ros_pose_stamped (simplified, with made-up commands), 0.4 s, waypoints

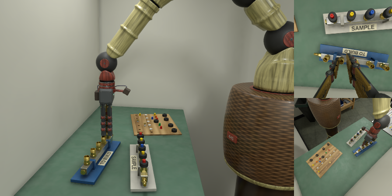R 661 -199 954, 0 0 -100, 23 97 0, 23. Base. Camera 771 769 1333, -27 -93 -24, -96 27 3
pose: {position: {x: 0.6609, y: -0.1990, z: 0.9537}, orientation: {x: -0.115, y: -0.993, z: 0.001, w: 0.002}}
gripper: {position: 0.0230}
base: {forward: 0.0000, left: 0.0000, turn_left: 0.000}

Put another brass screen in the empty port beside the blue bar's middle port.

pose: {position: {x: 0.5602, y: -0.3152, z: 0.9546}, orientation: {x: -0.116, y: -0.993, z: 0.002, w: 0.004}}
base: {forward: 0.0000, left: -0.0002, turn_left: 0.000}
